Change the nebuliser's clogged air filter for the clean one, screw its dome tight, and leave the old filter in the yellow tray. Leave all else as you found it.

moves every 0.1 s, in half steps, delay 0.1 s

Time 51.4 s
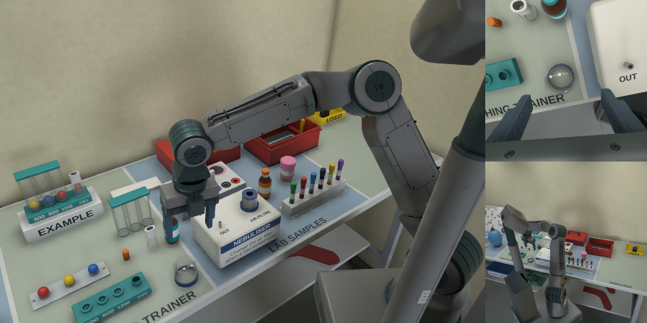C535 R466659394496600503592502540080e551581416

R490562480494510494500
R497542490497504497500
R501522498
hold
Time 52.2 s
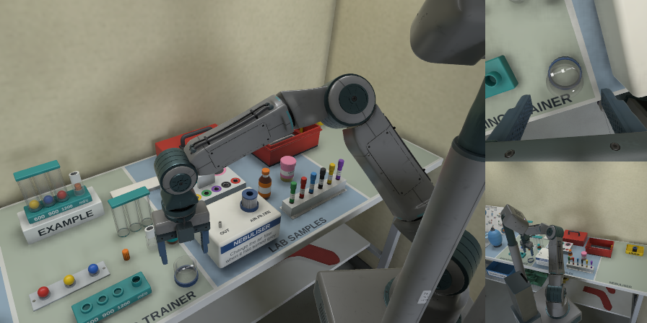C535 R464670391500600500594500535077e545586416

R499544502
R501558502500500500493
R500560500
R500552500501500502497
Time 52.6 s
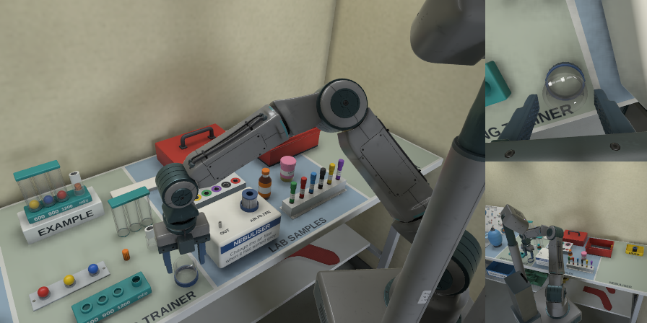C535 R464681391501600500594499535064e541590418

R502534499
R500518500
R500508500
R500504500500500500481
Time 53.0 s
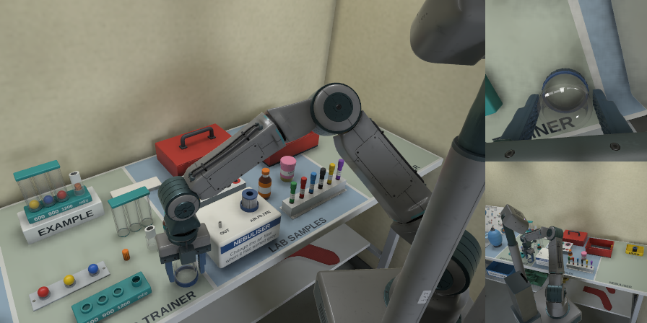C535 R464686391500600500594500535061e540591418

hold
hold
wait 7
R500486500500498500500
R500468500500494500500
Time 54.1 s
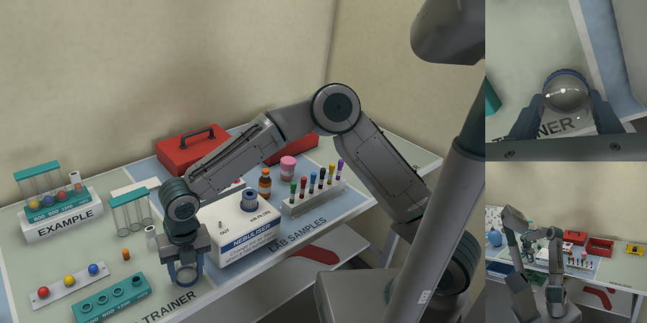C535 R464685391500600500593500536052e540591418

R500442500500492500500
R502420501500490500500
R502406501500488500500
R506402505500488500500
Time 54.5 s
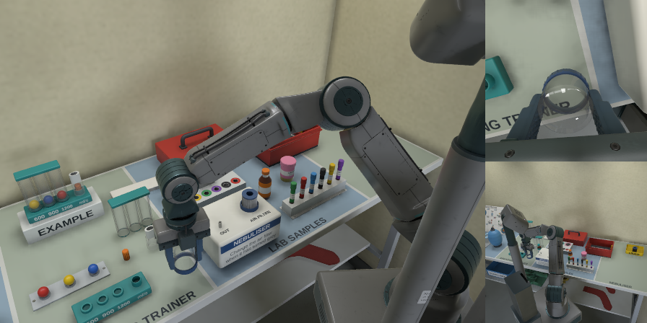C535 R464669391499600500591500542052e545586417

R517406514499490498500
R529412527499494498500e544472505
R545430545
R560450559
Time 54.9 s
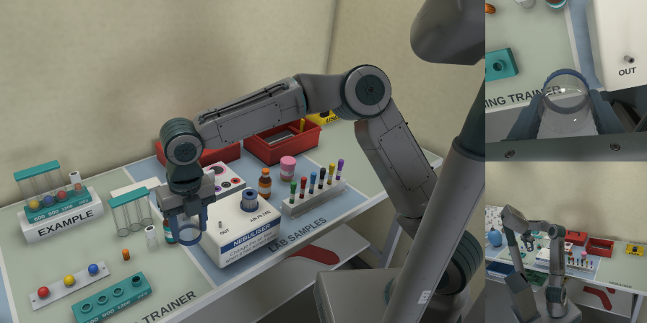C535 R470651397500600500588500547052e555579417

R569472569500504500500
R575488573500506500500
R576498577500508500500
R576502577501510498500
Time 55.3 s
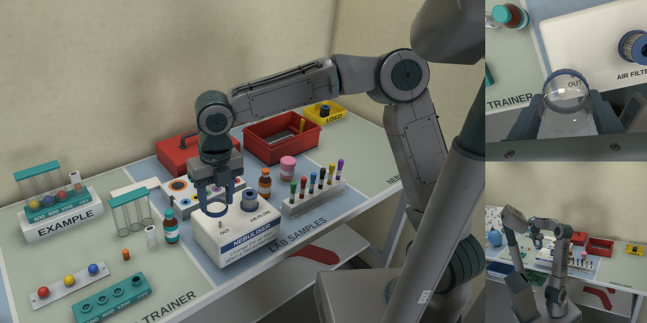C535 R486647413499600500590501543052e573572419

R574504571501510498500
R568504565500510500500
R551504551500508500500
R533504534
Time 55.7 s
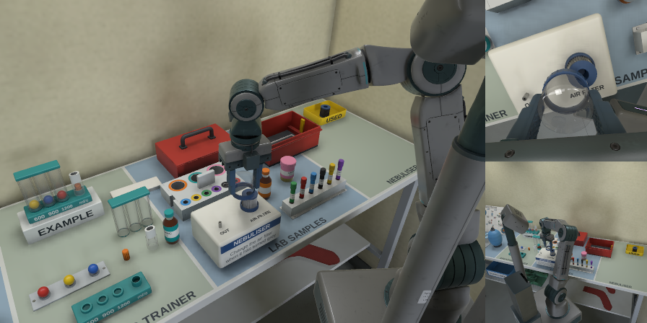C535 R500648427500600500593500537052e585568417

R514502517
hold
R500500500
R500500500500502500500
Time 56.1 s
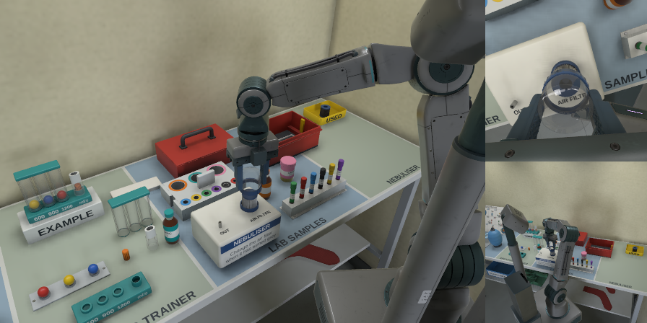C535 R502648429500600500593500537052e586568417

hold
hold
R500510500
R500520500
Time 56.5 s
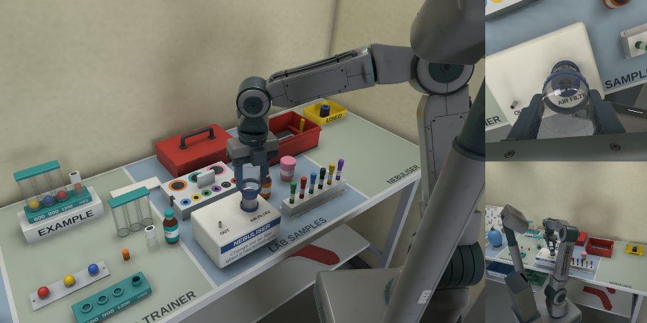C535 R502649429500600500593500536052e586568417

R500532500
R500540500
R500542500
R500536500
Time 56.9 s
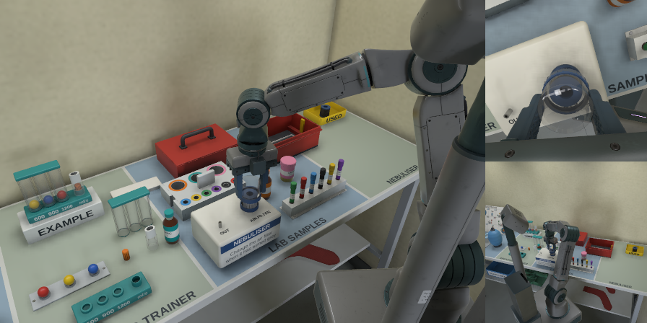C535 R502657429500600500593500536052e584570420

R500526500
R500516500
R502510499
R502506499500498500510
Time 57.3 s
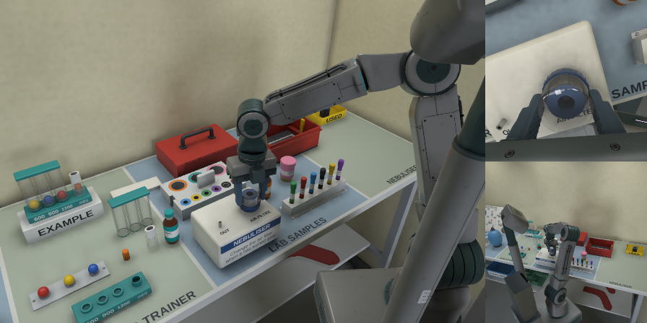C535 R502661429500600500593500536052e584571421

R502504499500498500509
R500502500500490500500
R502498501500460500500
R503498503500428500500
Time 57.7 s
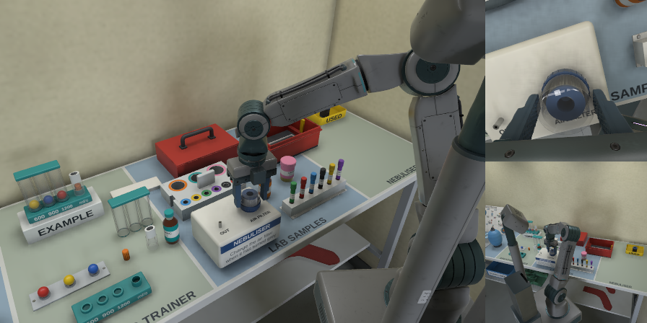C535 R502662429500600500588500548061e584571423

R503500503500412500500
R503500503500416500500
R502498501500448500500
R502498501500482500500
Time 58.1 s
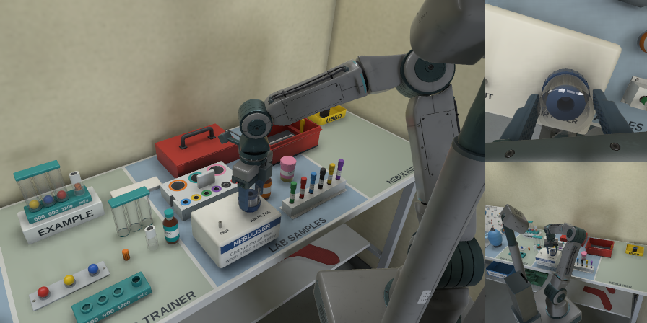C535 R503661430500600500550500587061e586576431

R500500500
R500500500500500500500
R500500500500500500480
R499500498
hold
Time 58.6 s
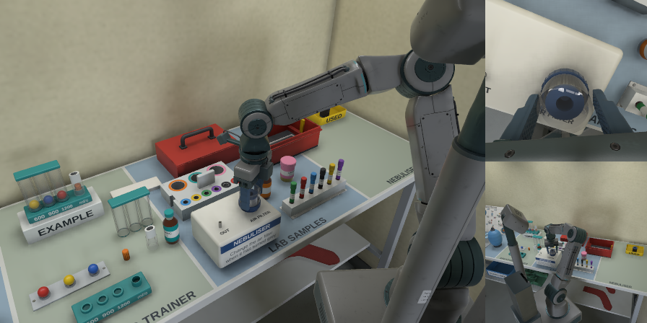C535 R503661429500600500548500588052e586576431

hold
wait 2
R500500500500508500500
R499502498500548500500
R497502497500592500500
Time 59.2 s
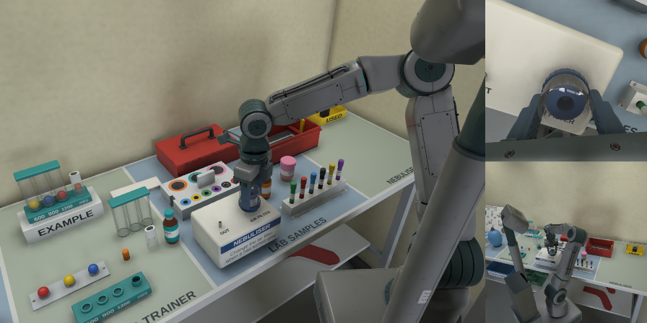C535 R503661429500600500554500584052e586574428

R494502495500612500500
R495502497500616500500
R493502498498616501500
R494502500498616501500
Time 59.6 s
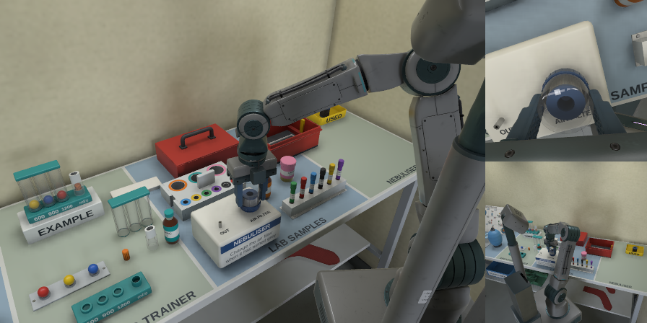C535 R502662429500600500600500507052e582569418

R494502502499616502500
R494502502499618502500
R495502504499618502500
R495502504501616502500
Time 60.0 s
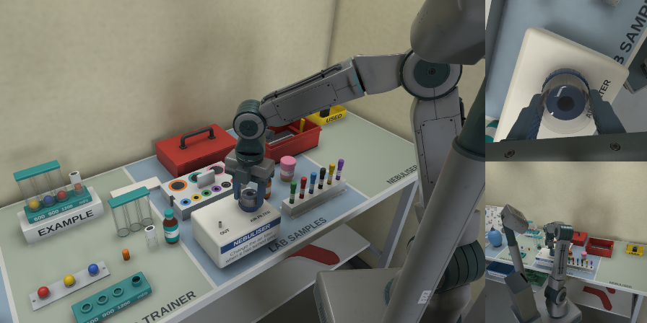C535 R500662429501600500576499436052e578567411

R497502505501616502500
R497502505501616502500
R500502506501616502500
R500502506501616502500
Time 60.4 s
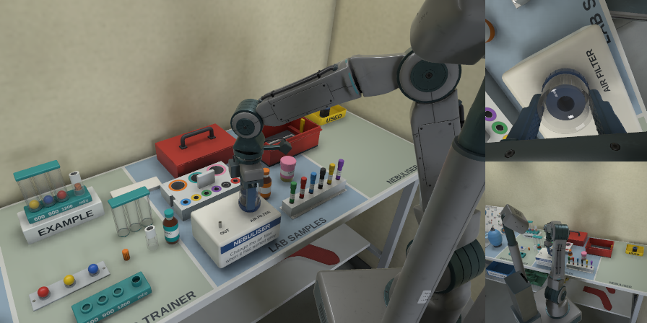C535 R500662430501600500490500401052e576566406

R502502506501616502500
R504502505501616502500
R503502503501616502500
R505502503501616502500
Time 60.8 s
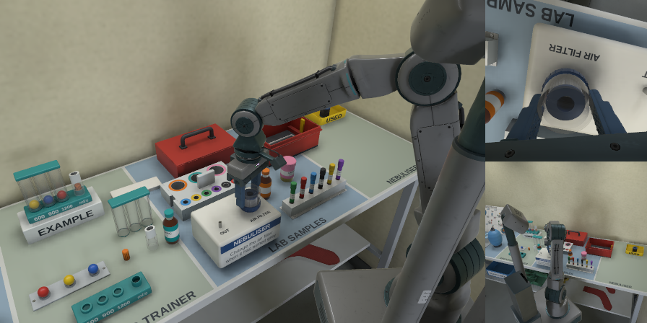C535 R501662431501600500424500435052e575565403

R504502501501616502500
R506502500501618502500
R506502498501618502500
R506502498501612502500
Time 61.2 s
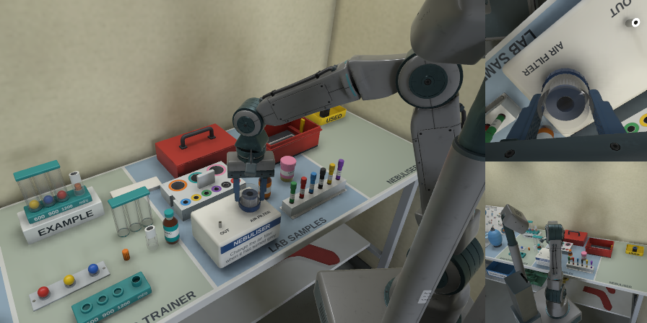C535 R502662432501600499401501517052e574565399

R503502497501592502500
R501502498501566502510
R501500498501534502509
R500498500501500502500
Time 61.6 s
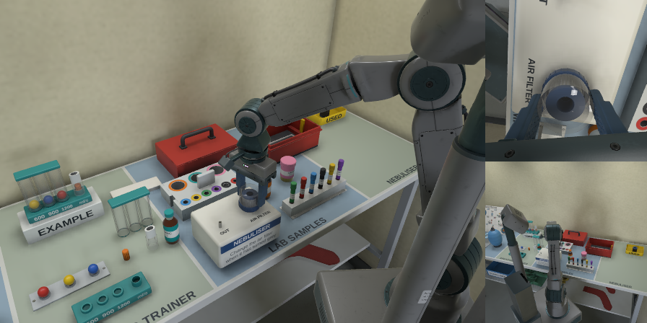C535 R502662431500600500429500570062e574564397

R499498502502450499500
R497500503502406499500
R494500502500384500500
R494498502500380500500
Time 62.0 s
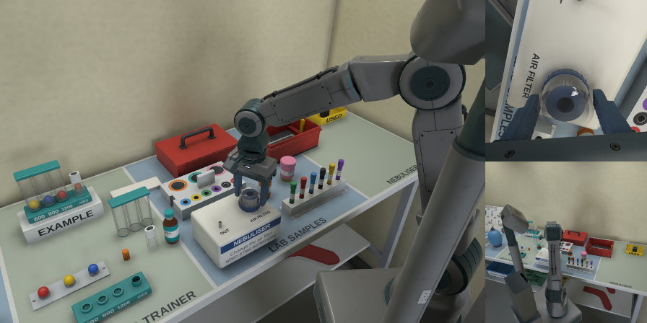C535 R502662431500600500405500531061e574564399

R494500500502380499500e505504522
R493500498502382499500
R496500499500382500500
R497500497500380500500
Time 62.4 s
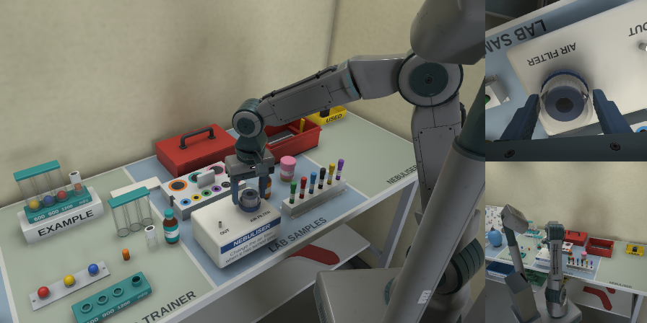C535 R500662431500600500416500446061e575565403

R496500495500380500500
R498500494502382499500
R500500494502382499500
R502500493500382500500
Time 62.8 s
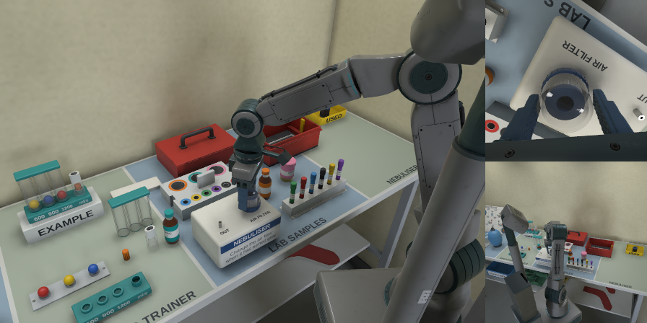C535 R500662430500600500489500401061e577566407

R503500495500382500500
R503500495502380499500
R505500494502380499500e513510529
R505500496501382498500
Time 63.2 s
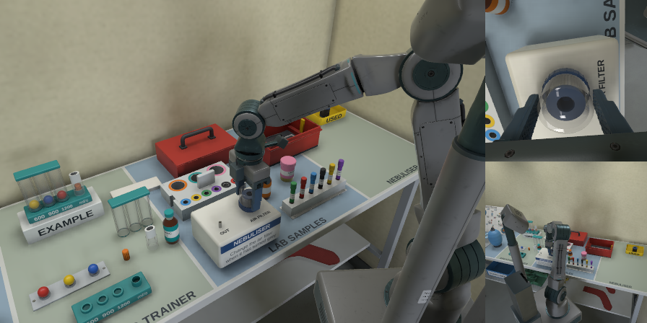C535 R500662429500600500571500429061e579567412

R506502500500382500500
R506500500500382500500
R506500500500382500500
R504500501500380500500
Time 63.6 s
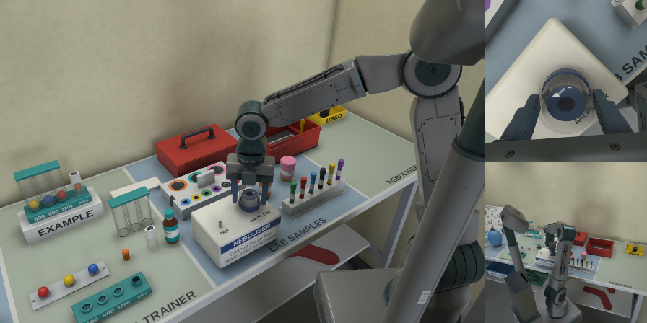C535 R502662429500600500600500510061e583570419

R505502503500380500500
R506500505502390499480
R503500503502432499500
R502500499500476500500
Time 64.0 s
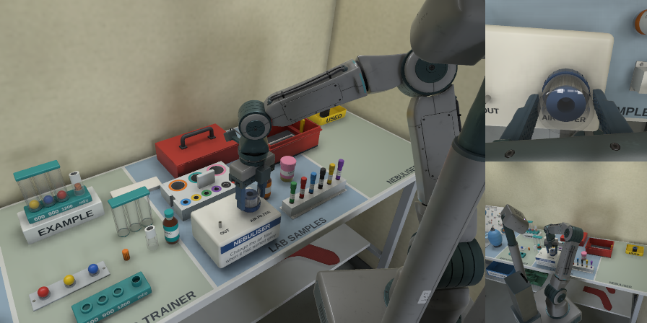C535 R502662429500600500560500580052e586575428

hold
R500500500500500500500
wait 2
R499500498500548500500
R497500497500594500500
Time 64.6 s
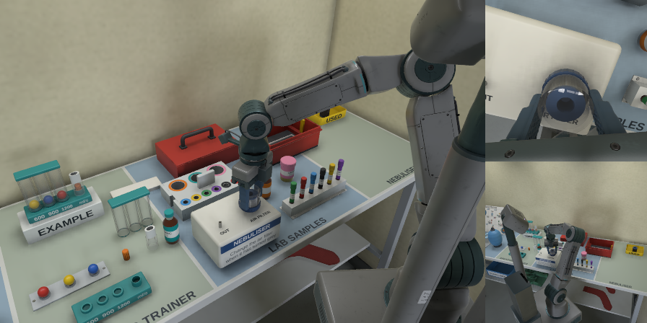C535 R502662429500600500560500580052e585574427

R495500497500612500500
R495500497500614500500
R493500498500614500500
R494500500499614502500
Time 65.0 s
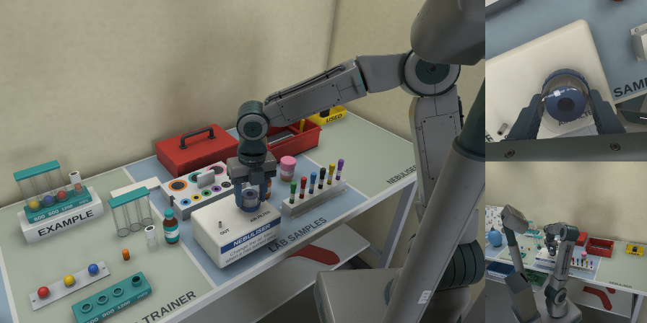C535 R502662429500600500600500509052e581569417

R494500500499614502500
R494500502499614502500
R495500504501614502500
R495500504501614502500
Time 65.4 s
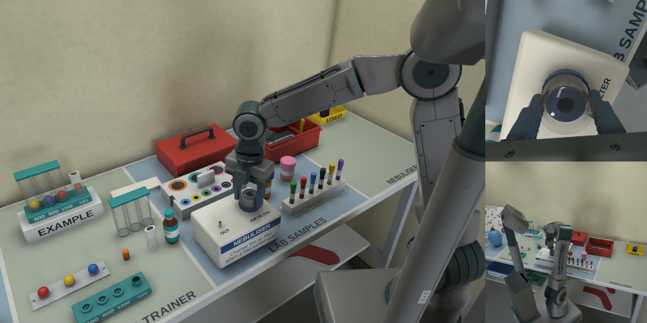C535 R500662429501600500573499431052e578567410

R497500505501614502500
R497500505501614502500
R497500505501614502500
R500500506501614502500
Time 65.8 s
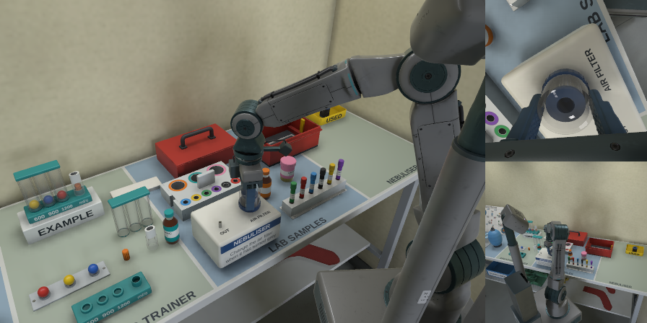C535 R500662430501600500496500400052e576566406

R502500506501614502500
R502500506501614502500
R503498503501614502500
R503498503501614502500
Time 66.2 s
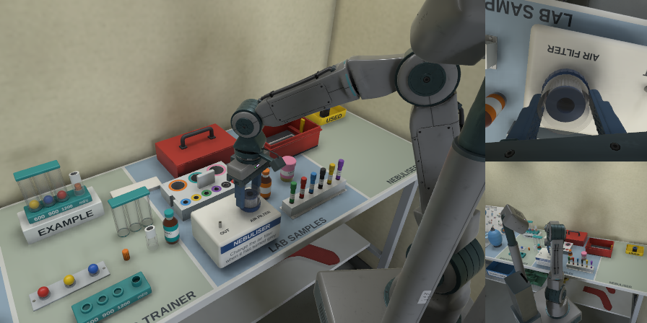C535 R501662431501600499416500446052e574565403

R505498503501614502500
R504498501501614502500
R504498501501614502500
R504498499501610502500
